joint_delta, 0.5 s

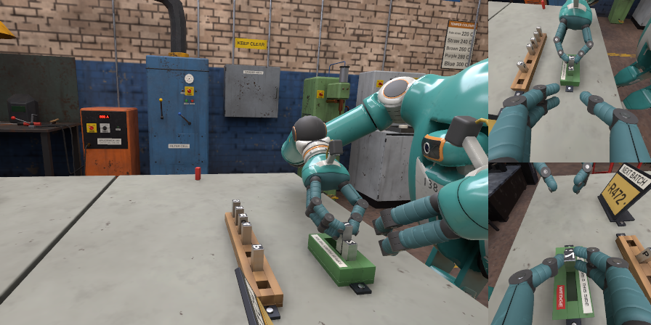R joints 56 44 -37 119 73 -58 78, 443 29 73, 17 79 -59, 98 -20 1, 11, tips 0 -14 144, 12 14 145, -12 14 145. L joints 69 75 -46 99 -49 69 -159, 467 165 124, -12 -77 -63, -99 15 0, 30, tips 0 24 145, 12 -23 146, -12 -23 147. Torso joints 443. Base. Camera 762 390 273, -35 -91 -21, -94 35 3

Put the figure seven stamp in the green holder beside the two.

R487493493494487512496489t500515493i500488495m500488495 L500500500500500500500501t500500500i500501500m500500500
